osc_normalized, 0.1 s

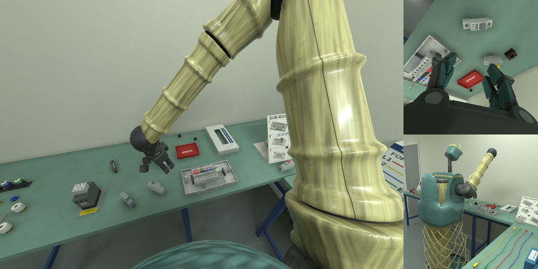R 572 24 184, 33 -11 -94, 81 55 22, 67. Base. Camera 132 -26 675, 75 -23 -62, -30 -96 0

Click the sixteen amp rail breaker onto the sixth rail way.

[-0.083, 0.139, -0.020, -0.091, 0.004, 0.087, -0.21, 0.000, 0.000, 0.000]
